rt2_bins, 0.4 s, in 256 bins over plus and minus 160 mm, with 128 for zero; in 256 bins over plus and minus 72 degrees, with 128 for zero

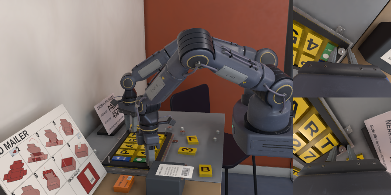R 629 -55 841, -1 0 -100, 87 -49 -1, 32. L 469 255 840, 0 0 -100, -45 89 0, 32. Base. Camera 203 1341 1413, 23 -93 -28, -97 -23 -4

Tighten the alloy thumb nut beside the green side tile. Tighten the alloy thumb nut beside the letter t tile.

0 128 128 128 128 128 207 180 128 128 129 128 128 208 181 128 128 128
